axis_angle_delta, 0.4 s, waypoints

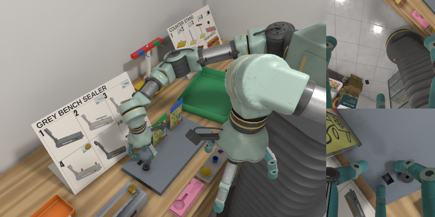R 544 -308 61, -15 -2 -99, 65 75 -12, 47, tips 0 -31 147, 27 16 146, -27 16 146. L 533 108 413, 0 0 -100, 0 -100 0, 142, tips 0 82 147, 71 -41 147, -71 -41 147. Base. Camera 823 329 892, -37 -65 -66, -86 51 -1

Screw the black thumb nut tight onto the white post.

right position: 2.4 4.4 0.1; rotation: -0.14 -0.79 0.59 0.1; gripper: 4.7; thumb: 0.0 0.0 0.0; index: 0.0 0.0 0.0; middle: -0.1 0.0 0.0
left position: 0.0 0.0 0.0
base: 0.0 0.0 0.0
